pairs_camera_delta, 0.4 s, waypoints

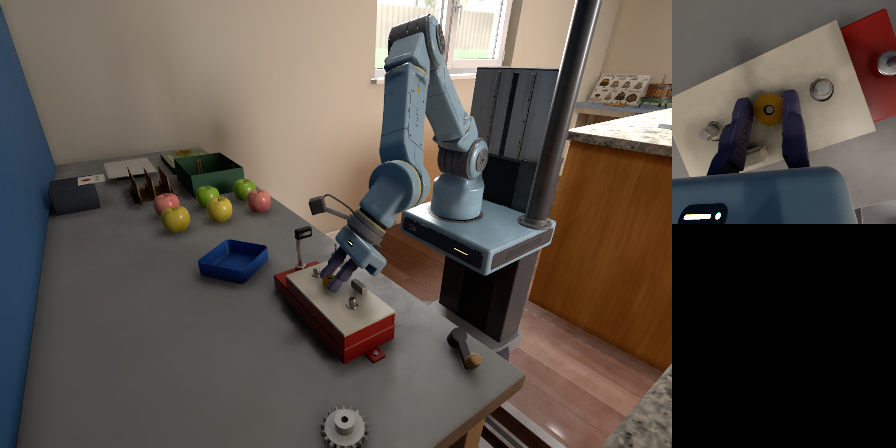R -14 86 622, -62 78 9, -37 -39 85, 28. Camera 1214, -1 -91 -42

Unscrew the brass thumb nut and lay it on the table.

position x=-15 y=-1 z=+0 rotation rx=-0.1 ry=+0.0 rz=+0.0
